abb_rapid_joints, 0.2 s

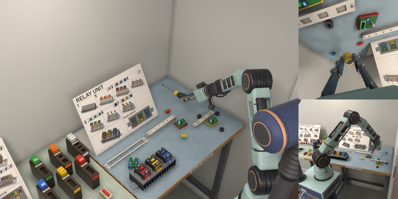R joints 32 42 3 96 81 22 71, 688 -241 102, 70 6 -71, -10 100 -1, 32. Torso joints 365. Base. Camera -337 883 1382, 58 -49 -65, -62 -78 4
MoveAbsJ [31.6,42.0,3.1,95.6,81.5,22.3,71.2], vmax, fine, tool0;
g_MoveTo 32.0;
Set_torso [365.5];
Set_base [0.0,0.0,0.0];

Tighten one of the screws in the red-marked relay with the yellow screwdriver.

MoveAbsJ [28.0,36.8,-1.9,94.7,71.9,26.1,84.1], vmax, fine, tool0;
g_MoveTo 20.4;
